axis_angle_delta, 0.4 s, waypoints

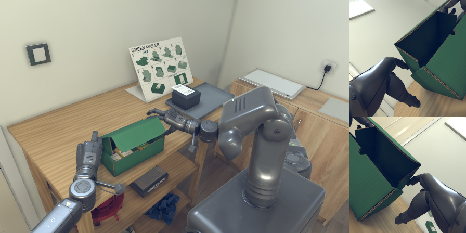R 573 -138 940, 77 25 -59, 44 46 77, 96, tips 15 -11 123, 23 94 127, 6 106 125, -10 40 66, -21 39 60. L 575 141 936, 76 -26 -60, -44 48 -76, 95, tips 15 11 123, 23 -92 127, 6 -106 125, -10 -41 66, -22 -39 59. Base. Camera -41 363 1531, 59 -58 -56, -65 -75 9

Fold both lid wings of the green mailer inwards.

right position: 0.0 -2.0 1.0; rotation: -0.52 0.19 0.83 2.8; gripper: 7.0; thumb: 0.0 2.2 0.2; index: 0.1 0.5 -0.1; middle: 0.0 -1.9 0.0; ring: 0.0 0.0 0.0; little: 0.0 0.0 0.0
left position: -0.2 2.1 1.8; rotation: 0.40 -0.12 -0.91 2.2; gripper: 7.1; thumb: 0.0 -2.0 0.2; index: 0.1 -0.7 -0.2; middle: 0.0 1.9 0.0; ring: 0.0 0.0 0.0; little: 0.0 0.0 0.0
base: 0.0 0.0 0.0
